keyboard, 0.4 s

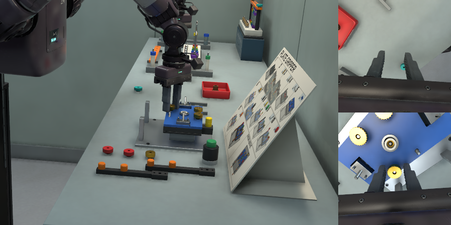R 33 445 1397, 0 100 0, -64 0 -77, 33. L 35 343 1728, 0 100 0, -83 0 -56, 36. Base. Camera 525, 2 32 95, 100 -6 0

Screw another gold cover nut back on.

R> x33
